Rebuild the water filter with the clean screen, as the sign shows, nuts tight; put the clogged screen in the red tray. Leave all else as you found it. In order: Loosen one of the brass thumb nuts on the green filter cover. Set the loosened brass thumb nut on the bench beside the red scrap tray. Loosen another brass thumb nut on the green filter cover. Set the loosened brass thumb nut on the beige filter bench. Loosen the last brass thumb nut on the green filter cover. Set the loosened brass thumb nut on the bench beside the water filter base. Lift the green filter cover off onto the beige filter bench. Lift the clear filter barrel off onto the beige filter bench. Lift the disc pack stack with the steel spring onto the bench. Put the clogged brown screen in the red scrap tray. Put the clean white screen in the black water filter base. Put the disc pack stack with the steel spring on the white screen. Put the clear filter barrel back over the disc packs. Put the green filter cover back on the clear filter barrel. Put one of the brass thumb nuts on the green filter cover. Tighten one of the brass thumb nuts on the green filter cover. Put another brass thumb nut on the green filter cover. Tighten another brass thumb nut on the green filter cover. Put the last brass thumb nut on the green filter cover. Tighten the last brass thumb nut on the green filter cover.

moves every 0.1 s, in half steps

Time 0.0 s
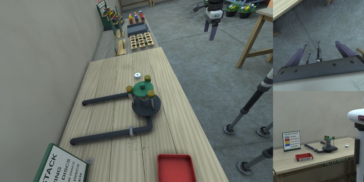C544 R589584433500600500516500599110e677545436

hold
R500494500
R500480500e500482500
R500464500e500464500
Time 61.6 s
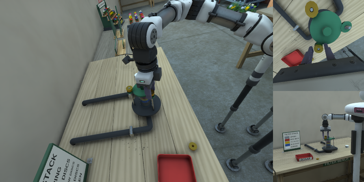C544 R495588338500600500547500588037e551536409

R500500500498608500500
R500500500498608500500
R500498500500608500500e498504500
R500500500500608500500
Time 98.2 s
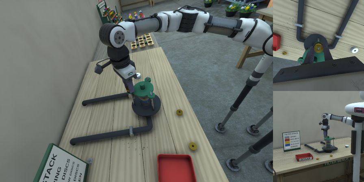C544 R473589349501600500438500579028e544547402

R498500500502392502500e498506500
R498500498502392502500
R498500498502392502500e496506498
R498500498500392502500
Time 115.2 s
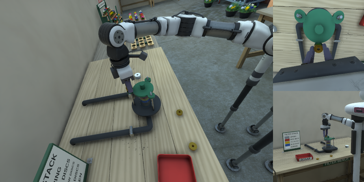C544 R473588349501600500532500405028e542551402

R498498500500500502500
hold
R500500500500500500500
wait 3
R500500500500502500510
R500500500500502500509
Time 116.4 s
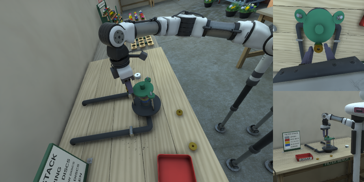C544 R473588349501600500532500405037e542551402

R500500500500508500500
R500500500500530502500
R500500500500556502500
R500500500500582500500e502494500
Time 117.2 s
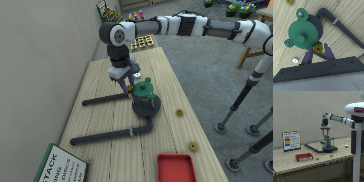C544 R473588349500600500431500428037e543551402

R500502500500608498500
R500500500498608500500e500494500
R500500500498608500500
R500498500500608500500e504488500
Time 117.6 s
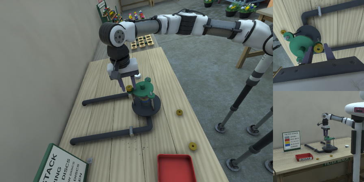C544 R473588349500600500400500500037e543550402

R500500498500608500500
R500500500498608500500
R500500500498608500500e502492500
R500500500498608498500
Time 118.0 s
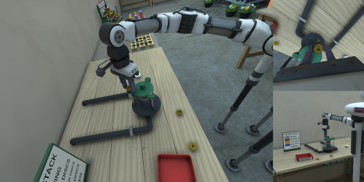C544 R473588349500600500431500572037e543548402

R500500500498608500500e502490500
R500500500500608500500
R500500500500608500500
R500500500498608500500e502490500
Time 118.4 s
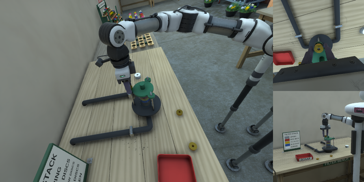C544 R473588349500600500504500600037e544547402

R500500500498608500500
R500500500498608500500e502488500
R500500498498608500500
R500500500500608500500e504488500
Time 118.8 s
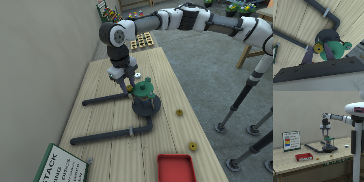C544 R473588349500600500575500566037e544544402

R502500500500608498500
R500500500498608500500e504484498
R500500500498598500500
R500500500500578500500
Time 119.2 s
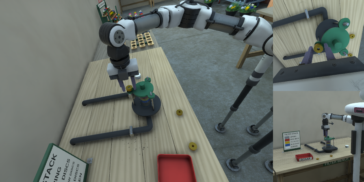C544 R473588349500600500600500498037e545541402

R500500500500554500463
R500500500500526500500
hold
hold
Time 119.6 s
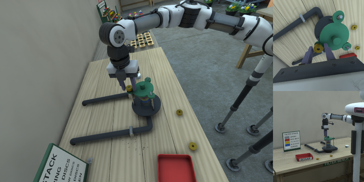C544 R473588349500600500598500480032e545541402

hold
hold
R500500500500492500500
R500500500500472500500
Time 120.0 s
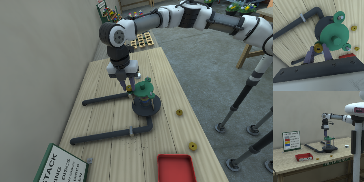C544 R473588349500600500599500485028e545541402

R500500500500446500500e500504502
R500500500500418500500
R500500500500402500500e500506502
R500500500502396500500
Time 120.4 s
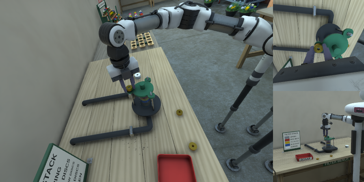C544 R473588349500600500589500545028e545543402

R500500500502394502500
R500500500500394500500e500508502
R498500500500394500500
R498500500500394502500
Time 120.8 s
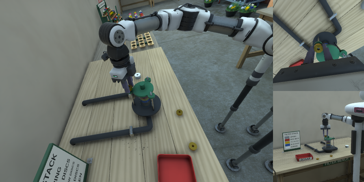C544 R473588349500600500530500595028e544545402

R498500500500394500500e498508500
R498500500502392500500
R498500500502392502500
R498500500500394502500e498506500
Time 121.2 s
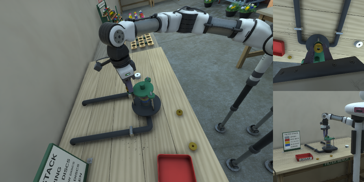C544 R473588349501600500453500588028e543547402

R498500500500394502500
R498500500502394502500
R498500498502394502500e498504500
R498500498500394502500
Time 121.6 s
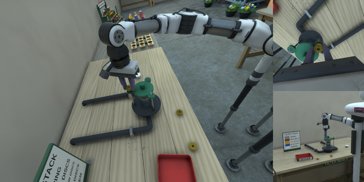C544 R473588349501600500404501529028e543549402

R498500498500394502500e500500500
R498500498502394502500
R500500498500394502500
R500500498500392502500e498506502
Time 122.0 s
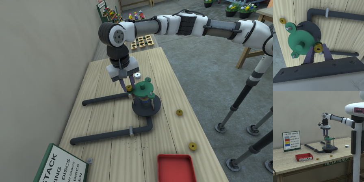C544 R473588349501600500412501452028e543550402

R500500498500392502500
R500500498500394502500e500502502
R500498498500394500500
R500498500500394500500
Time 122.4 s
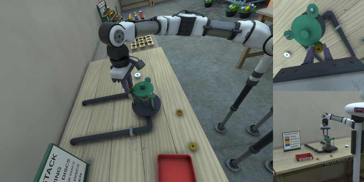C544 R473588349500600500473500404028e542551402

R500498500500402500500e500502500
R500498500500422500500
R500496500500448500500
R500498500500474500500
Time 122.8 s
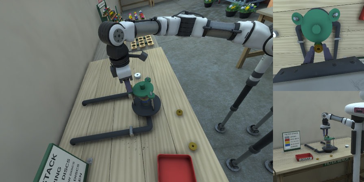C544 R473587349500600500523500403028e542552402

hold
hold
R500482500500502500500
R504466502500508500500e510462501
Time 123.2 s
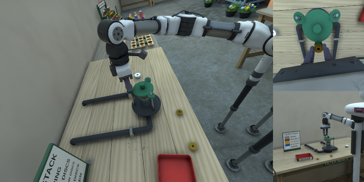C544 R473585349500600500523500403028e542551401

R523458513500530500500e522448521
R545458527500556500500e531462544
R568468540500578500500e543474565
R583478550500594500500e556476579
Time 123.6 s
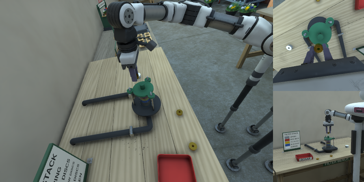C544 R484577355499600500477500403028e549542410

R589492552500604498500e563482582
R587504552498606498500e566484576
R583518550498606498500e569486570
R579528547498606498500e571486564
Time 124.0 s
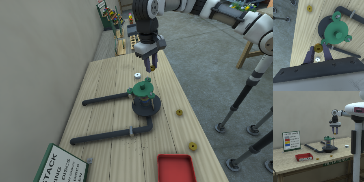C544 R502579366499600500415499447028e563539427

R574540543498606498500e564502558
R566552540498606498500
R556566535500606498500
R547574527500606498500e549504534
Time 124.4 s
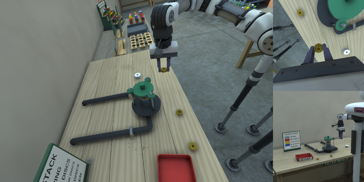C544 R516591374500600500403500523028e576540438

R536584520500606500500e538500522
R524590515500604500500e526504517
R515592510498600500500e511510509
R508590505498594500500e501512506
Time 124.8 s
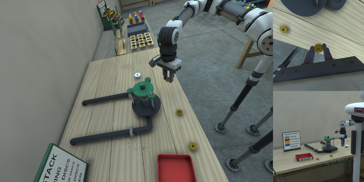C544 R520611377500600500445500584028e582541442

R504582502500582500500
R502570500500568500500
R500558500500552500500
R500546500500536500500
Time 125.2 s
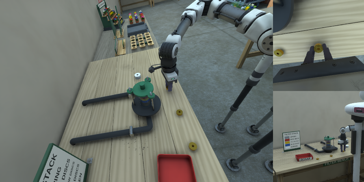C544 R521625377500600500489500599028e580545442

R500532500500518500500
R500522500
hold
R500502500
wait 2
R500502500500500500516
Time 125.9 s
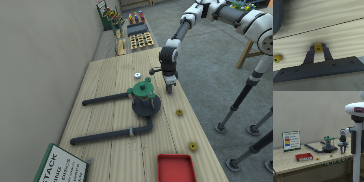C544 R521629377500600500493500600028e579548442

hold
hold
hold
hold
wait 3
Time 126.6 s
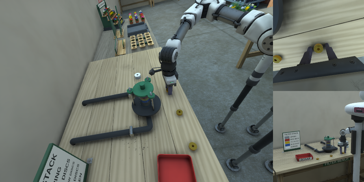C544 R521629377500600500493500600044e579548442

R500478500e506480499
R498452500
R496428498
R494412495500500500497e513458493
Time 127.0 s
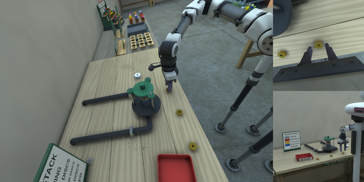C544 R520620377500600500494500600044e580543441

R489404489e503472492
R482402484500500500500e489492491
R470406477
R463410470e465484472
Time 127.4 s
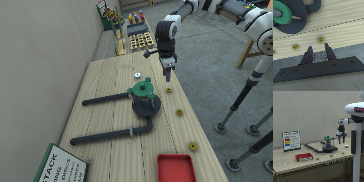C544 R516599373500600500494500600041e579538439

R454418461e454482461
R447428456500500500497
R437440449
R432450444
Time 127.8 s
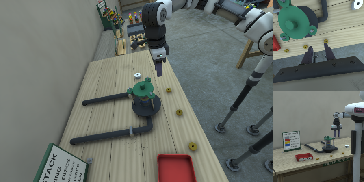C544 R505583364501600500494500600038e568534428

R426468439
R426484439e442494427
R439506451
R456522465
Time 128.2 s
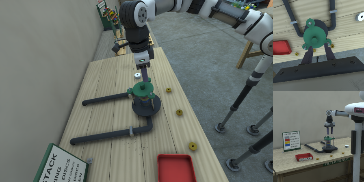C544 R490579352501600500494500600038e555533413

R476538483
R492546495
R500538500
R500526500
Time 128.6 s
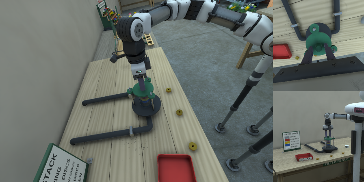C544 R487587350501600500494500600038e552537412

R500514500
hold
hold
R500498500500500500462
hold
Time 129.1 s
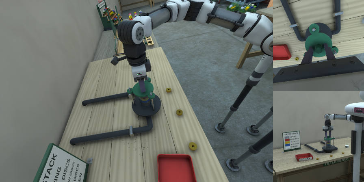C544 R487589350500600500494500600038e552538412

R500500500
hold
hold
hold
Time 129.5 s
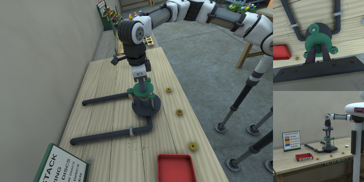C544 R487589350500600500494500600021e552538412

hold
hold
R500484500e504486498
R500468500e507478495
R500460500
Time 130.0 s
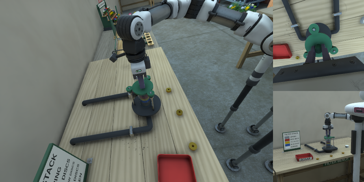C544 R487585350500600500494500600021e552536411

R502460504
R507462523
R517468546
R526476573e545486551
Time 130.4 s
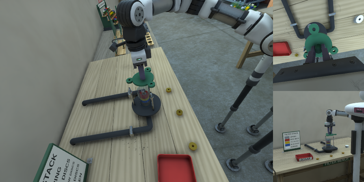C544 R490577357500600500494500600021e555533414

R532482592500500500500e557488563
R537494601e563498569
R537508603e563508567
R535526601e561518563
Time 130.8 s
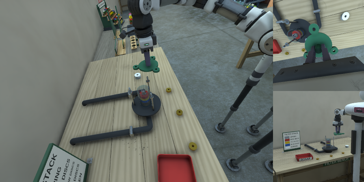C544 R498577378500600500494500600021e569532428

R532540594e560526559
R529558584e552532552
R526572575e547538546
R521586561e538544538
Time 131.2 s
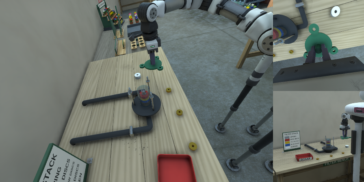C544 R504591396500600500494500600021e580539440

R517594548e531546532
R512596534e519548524
R507594523e512544517
R504586515
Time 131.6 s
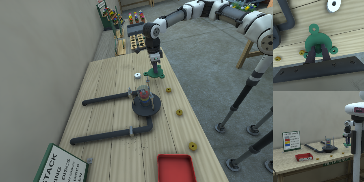C544 R506612403500600500494500600021e585549446

R503576508
R502562504
R500548502
R500534500
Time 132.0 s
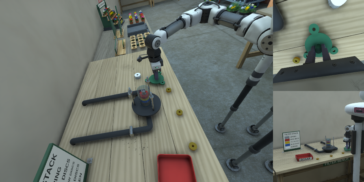C544 R507625403500600500494500600021e585557447

R500522500e498506500
R500510500
hold
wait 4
R498498500
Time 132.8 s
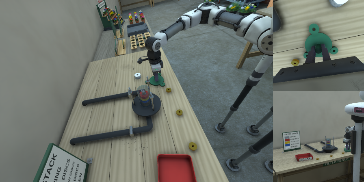C544 R507627403500600500494500600021e585558447

hold
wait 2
R500500500500500500519
hold
hold
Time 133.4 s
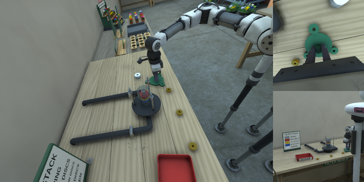C544 R506627403500600500494500600025e585558447

hold
hold
hold
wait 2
R500476500
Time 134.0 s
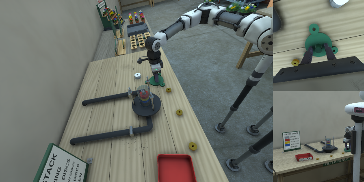C544 R506626403500600500494500600040e585558447

R500450500500500500506
R500424498e504462496
R497408492500500500513e497450490
R494396479e492448485
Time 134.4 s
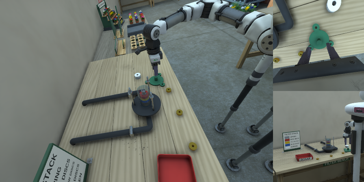C544 R506609402500600500494500600053e585551446

R490396467500500500507e482448478
R483402452e469450468
R479412437500500500507e458454461
R473426422e449460454
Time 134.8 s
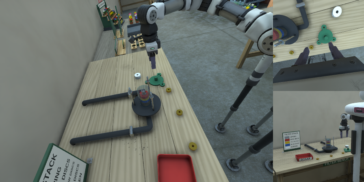C544 R502588391500600500494500600067e579540440

R470438412500500500506e442466445
R467454404e436474438
R465468399e437478435
R464484395e435486430
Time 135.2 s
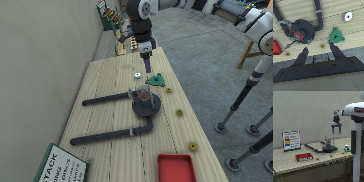C544 R494579370500600500494500600073e566534427

R464496395e438496429
R467512404e443508435
R473528420e454512446
R483546452e471520473
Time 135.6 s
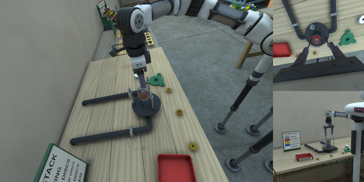C544 R488583350500600500494500600073e554534413

R492560483e486526496
R498564498e495530509
R500562502e497528512
R500548500e497522508
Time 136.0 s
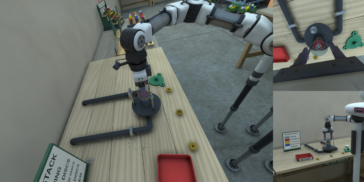C544 R487596350500600500494500600073e551540413

R500532500e499514506
R500514500
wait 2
R500500500500500500460
R500500500500500500460
R500500500500500500460
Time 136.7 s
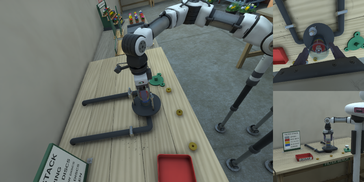C544 R487599350500600500494500600073e551542413

hold
R500500500500500500460
R500500500500500500490
R500500500500500500490
R500500500500500500490
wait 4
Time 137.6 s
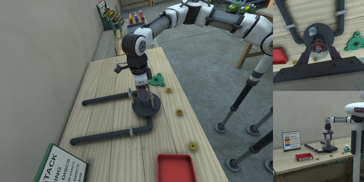C544 R487599350500600500494500600058e551542413

R500474500
R500448500
R500424500
R500414500e508458485
